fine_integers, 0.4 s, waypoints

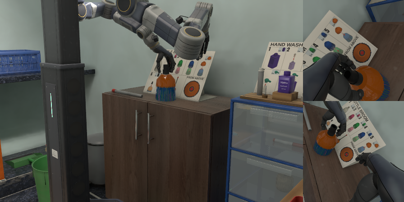R 431 -276 246, 0 0 -100, 77 63 0, 96, tips 15 -22 118, 21 115 118, 4 116 120, -12 116 116, -28 110 98. L 482 -37 166, 0 0 -100, -88 47 0, 53, tips 15 -13 125, 21 -81 125, 4 -81 126, -13 -81 121, -28 -83 109. Base. Camera -757 -1115 344, 71 68 -21, 69 -72 0
43098,-27590,24560,-13433,-28381,23,9600,1457,-2158,11783,2135,11518,11839,419,11601,11960,-1226,11619,11610,-2765,11035,9801,48172,-3739,16596,16193,-26858,8,5323,1524,-1256,12451,2111,-8076,12534,405,-8083,12556,-1258,-8119,12150,-2783,-8292,10921,0,0,0

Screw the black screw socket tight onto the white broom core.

43090,-27690,24522,-13436,-28379,13,9600,1463,-2167,11781,2130,11522,11835,424,11605,11954,-1222,11624,11604,-2842,11311,9564,48476,-3932,16623,25646,-18011,24,5346,1516,-1267,12452,2087,-8093,12542,406,-8077,12560,-1257,-8076,12140,-2814,-8222,10957,8,-5,-2
